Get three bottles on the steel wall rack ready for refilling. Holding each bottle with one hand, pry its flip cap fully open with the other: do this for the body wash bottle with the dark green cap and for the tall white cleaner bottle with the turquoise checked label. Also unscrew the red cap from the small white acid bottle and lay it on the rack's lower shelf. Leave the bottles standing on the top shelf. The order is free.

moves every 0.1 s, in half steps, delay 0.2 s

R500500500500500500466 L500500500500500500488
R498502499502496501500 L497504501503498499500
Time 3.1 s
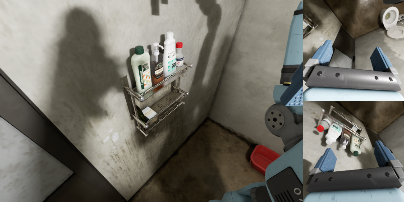C544 R529515382500600500497500400094e618515379 L532528261500600500497500400094e563508170

R496506499503490502500e497510515 L492508504506494499500
R489512498507482504500e492522533 L484516506511488498500
R484518499512474508500e488532547 L475526512517482497500
R478526500518464509500e489534546 L463536516525476495500e468518472
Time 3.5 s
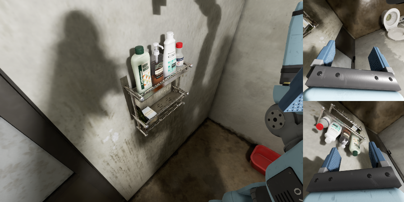C544 R528516382497600503504503400060e617518383 L530530262501600505502505400082e562508168

R472532498524454511500e496528536 L455546521533468493500e450532460
R468534493528446512500 L449552519537464491500
R468534491529442510500 L447554518539464488500
R469534492531444508500 L449552519539464485500
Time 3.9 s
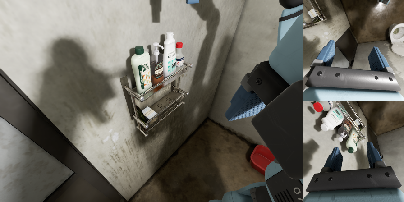C544 R521524381484597519542524412060e616524392 L519541267502595532529530409082e553514161

R472534496533448505500 L451548523535466483500e472526470
R472534498536450504500 L452548526535468480500e472528474
R471536497538450501500 L448550523538468479500e464536471
R468536493542450499500 L447552522538468475500e457542471
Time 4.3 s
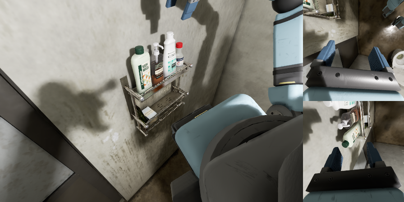C544 R516531380471590533567544440060e615529397 L509551271503584554553545428082e546520154

R465536491543450497500 L445552518539470473500e453548473
R467534492545452494500 L445552518539474470500e448556477
R470534495548454493500 L446550520538476468500
R472534496549458492500 L448548521538478468500
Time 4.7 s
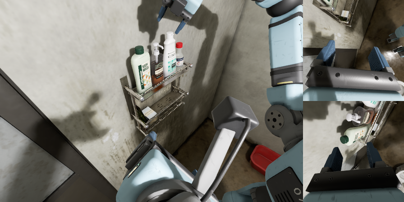C544 R508539378458577547583554487060e614532400 L497562276504563577576548457082e536531149

R472532496547462490500 L452548518535480468500
R471532493548464489500 L450546517535484466500
R469532492552466487500 L448548516538486465500
R469532492553470485500 L447550518539488463500
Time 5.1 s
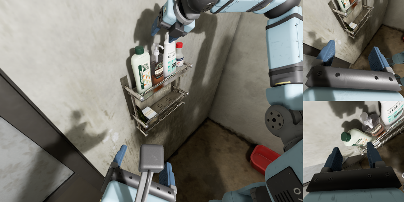C544 R501547377445558560583540538060e612532400 L485574281504535594593532484082e521550145

R471532493553472485500 L448548516537492462500
R476528493548476486500 L455542513532494466500
R482522495538482487500e484494494 L465532510527494474500
R489516498527488492500e482510509 L477520509519496482500
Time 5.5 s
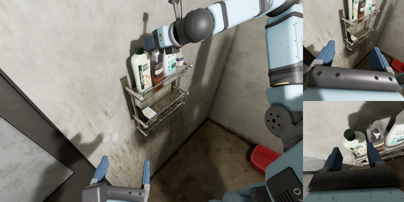C544 R495553375438540567576511564060e609529398 L474585284503509600600508496082e509580144

R494510498518492495500e485516516 L486514507513498487500
R497506501509494497500e491512511 L492508504507500493500
R497502501
hold
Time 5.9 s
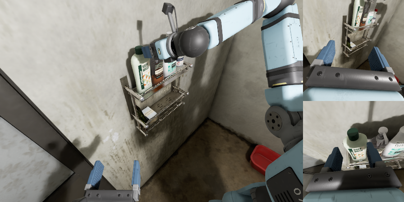C544 R493556375435534568572500569060e606532400 L471587285502500600600500498082e506593146

hold
hold
hold
hold
